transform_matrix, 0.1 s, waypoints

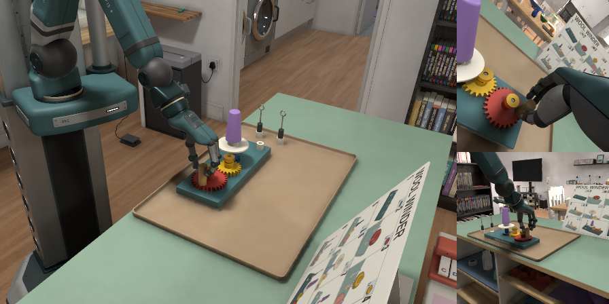R 497 166 92, 4 2 -100, 95 30 5, 24, tips 14 27 124, 21 66 125, 4 66 125. Camera 1184 -315 640, -67 54 -52, 61 79 4
matrix: -0.298 0.954 0.041 0.497 0.955 0.297 0.022 0.166 0.009 0.046 -0.999 0.092; gripper: 0.024; thumb: 0.014 0.027 0.124; index: 0.021 0.066 0.125; middle: 0.004 0.066 0.125

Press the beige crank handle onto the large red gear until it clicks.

matrix: -0.297 0.954 0.042 0.497 0.955 0.296 0.021 0.166 0.008 0.046 -0.999 0.092; gripper: 0.033; thumb: 0.015 0.023 0.124; index: 0.021 0.071 0.125; middle: 0.004 0.071 0.125
